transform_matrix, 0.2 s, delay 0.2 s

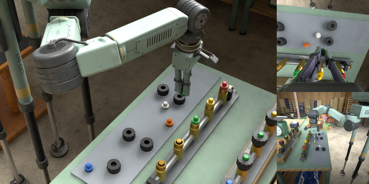R 582 73 100, -1 0 -100, -9 100 0, 10. Camera 985 -719 916, -42 59 -69, 82 58 0
matrix: -0.996 -0.091 -0.005 0.582 -0.091 0.996 0.005 0.073 0.005 0.005 -1.000 0.100; gripper: 0.010

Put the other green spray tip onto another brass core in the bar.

matrix: -0.996 -0.091 -0.003 0.624 -0.091 0.996 -0.001 -0.009 0.003 -0.001 -1.000 0.118; gripper: 0.007
